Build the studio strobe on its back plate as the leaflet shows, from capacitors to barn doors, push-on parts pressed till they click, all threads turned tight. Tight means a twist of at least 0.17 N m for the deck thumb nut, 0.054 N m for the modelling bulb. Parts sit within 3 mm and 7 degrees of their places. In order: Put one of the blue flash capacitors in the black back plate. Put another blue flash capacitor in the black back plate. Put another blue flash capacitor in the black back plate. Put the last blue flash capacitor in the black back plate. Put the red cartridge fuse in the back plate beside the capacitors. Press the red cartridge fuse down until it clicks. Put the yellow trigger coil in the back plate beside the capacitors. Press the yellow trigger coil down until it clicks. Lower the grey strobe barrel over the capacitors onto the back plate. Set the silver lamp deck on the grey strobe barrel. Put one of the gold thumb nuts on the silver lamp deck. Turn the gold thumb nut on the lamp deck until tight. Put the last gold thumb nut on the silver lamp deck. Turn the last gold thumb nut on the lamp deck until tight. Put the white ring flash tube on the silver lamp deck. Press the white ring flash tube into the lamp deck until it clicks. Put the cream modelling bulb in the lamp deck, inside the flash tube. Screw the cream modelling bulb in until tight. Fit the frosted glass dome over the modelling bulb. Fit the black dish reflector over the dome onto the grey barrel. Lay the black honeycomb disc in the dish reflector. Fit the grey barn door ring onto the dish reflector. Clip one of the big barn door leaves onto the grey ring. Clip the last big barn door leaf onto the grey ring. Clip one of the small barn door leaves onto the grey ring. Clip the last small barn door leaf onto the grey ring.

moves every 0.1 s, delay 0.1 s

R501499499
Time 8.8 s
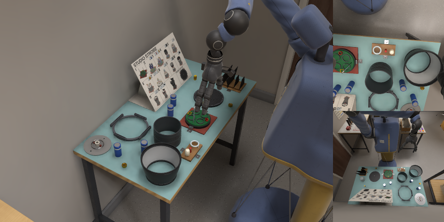C540 R547726543500600500450500414152t500408677i515590678m485590678e591622644

R501498499
R501496499e499497500
R500493499e499493500
R500489498e499490500
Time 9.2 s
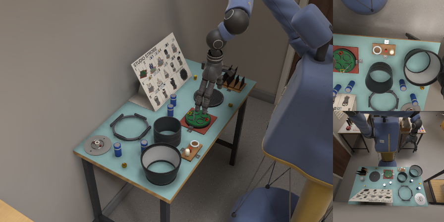C540 R548726543500600500450500414152t500408677i515590678m485590678e591621644

R501486498e499488501
R501482499e499484501
R501479499e499481501
R501476499e500479500
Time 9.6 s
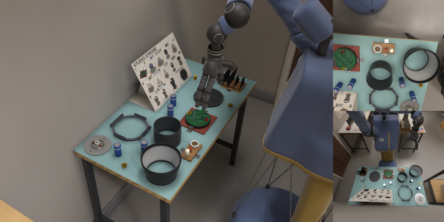C540 R547720543500600500450500414152t500408677i515590678m485590678e592615644

R501474499e501478500
R500476498e500479500
R500477498e500480500
R501479499e500481500
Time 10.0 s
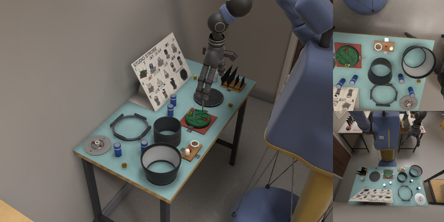C540 R547708542500600500450500414152t500408677i515590678m485590678e592605644

R501479499e500481501
R501481499e498482501
R500480499e498481501
R500479498e499480500
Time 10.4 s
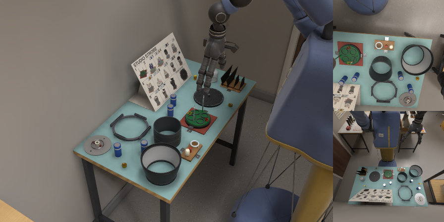C540 R548699543500600500450500414152t500408677i515590678m485590678e592596644

R501480498e499481500
R501479499e500481501
R501479499e500481501
R501480499e499481501
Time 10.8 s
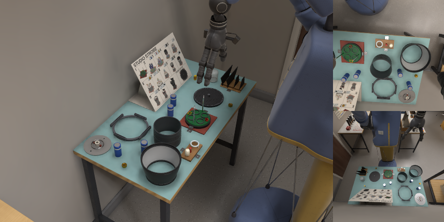C540 R547690543500600500450500414152t500408677i515590678m485590678e592587644

R501481498e498482500
R500480498e498481500
R500478498e499480501
R501478499e499480501
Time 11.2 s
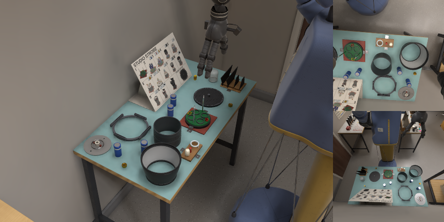C540 R547681543500600500450500414152t500408677i515590678m485590678e592578644

R501478499e500480501
R501479499e499481501
R501479498e499480500
R501479498e499480500
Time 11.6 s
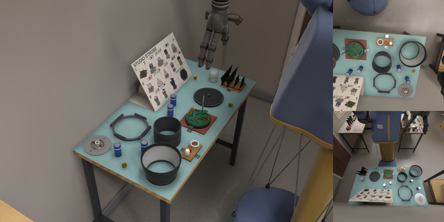C540 R547673543500600500450500414152t500408677i515590678m485590678e592569644

R501479498e499481501
R501478499e500480501
R500480499e499481501
R500480499e499481501
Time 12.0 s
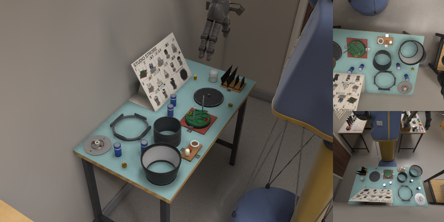C540 R547662543500600500450500414152t500408677i515590678m485590678e592560644

R501479498e499481500
R501479498e499481501
R501479498e499481501
R501479499e499481501
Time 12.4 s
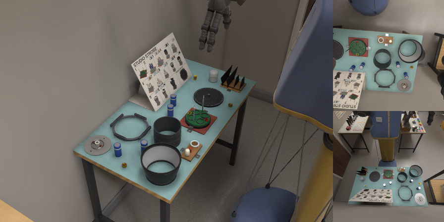C540 R547654543500600500450500414152t500408677i515590678m485590678e592551644

R501480499e499481501
R501480498e499481500
R501479498e499481500
R501479498e499481501
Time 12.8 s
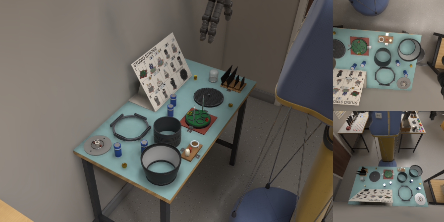C540 R547645543500600500450500414152t500408677i515590678m485590678e592542644

R501481498e499481501
R500484499e497483501
R500487499e497486501
R501491498e498491501
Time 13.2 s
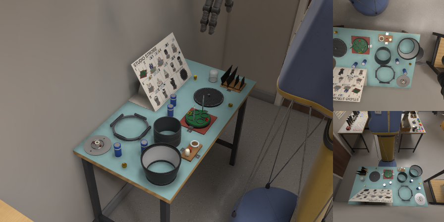C540 R547637543500600500450500414152t500408677i515590678m485590678e592533644

R501494498e499496501
hold
hold
hold
B500503500
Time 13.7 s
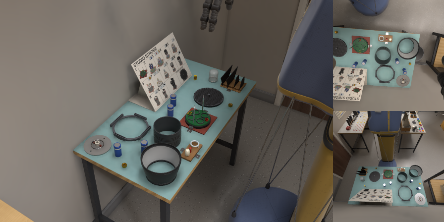C540 R547635543500600500450500414152t500408677i515590678m485590678e591531644

B499510500
B499519500
B498528499
B497535499
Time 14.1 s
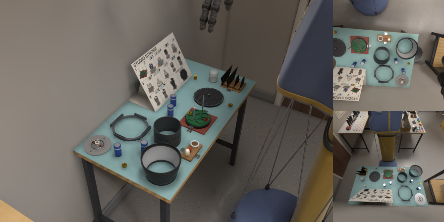C540 R546635541500600500450500414152t500408677i515590678m485590678e589531640

B497543499
B497550499
B497555499
B496558499
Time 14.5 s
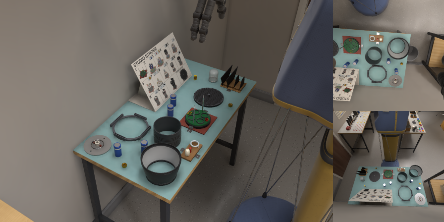C540 R537635522500600500449500414152t500408677i515590678m485590678e581531623

B496562499
B496563499
B496563499
B496562499
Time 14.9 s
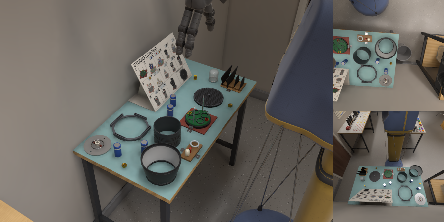C540 R524635499500600500449500414152t500408677i515590678m485590678e569531600

B496560499
B496555499
B497550499
B497544499
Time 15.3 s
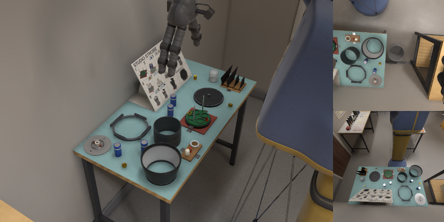C540 R513635478500600500449500414152t500408677i515590678m485590678e557531577

B497537499
B498529500
B499521500
B500511500
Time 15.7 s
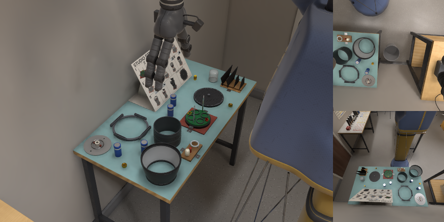C540 R504635460500600500449500414152t500408677i515590678m485590678e550531562

hold
hold
hold
hold
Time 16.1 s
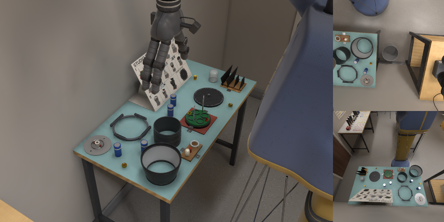C540 R503635459500600500449500414152t500408677i515590678m485590678e548531560

hold
hold
hold
hold
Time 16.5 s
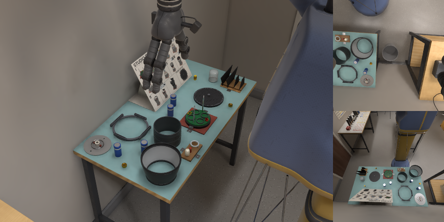C540 R503635459500600500449500414152t500408677i515590678m485590678e548531560

hold
hold
R500499500
R499500502
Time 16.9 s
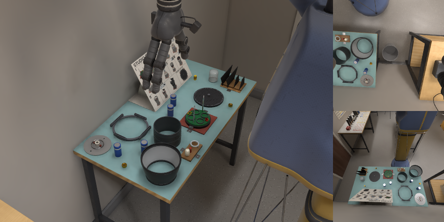C540 R503635459500600500449500414152t500408677i515590678m485590678e548531560

R498500504500500501500
R496500507
R495501511499500501500
R494501514
